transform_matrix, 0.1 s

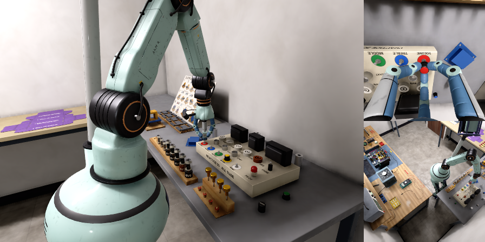R 359 214 96, 3 5 -100, 48 87 6, 15, tips 0 -16 146, 14 7 146, -13 7 146. Base. Camera -104 -574 493, 39 86 -33, 90 -43 -5
matrix: -0.876 0.481 0.034 0.359 0.483 0.874 0.052 0.214 -0.005 0.062 -0.998 0.096; gripper: 0.015; thumb: 0.000 -0.016 0.146; index: 0.014 0.007 0.146; middle: -0.013 0.007 0.146
base: 0.000 0.000 0.000

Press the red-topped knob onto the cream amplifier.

matrix: -0.875 0.485 0.015 0.359 0.485 0.874 0.015 0.214 -0.006 0.021 -1.000 0.095; gripper: 0.001; thumb: 0.000 -0.001 0.138; index: -0.004 -0.003 0.135; middle: 0.005 -0.003 0.135
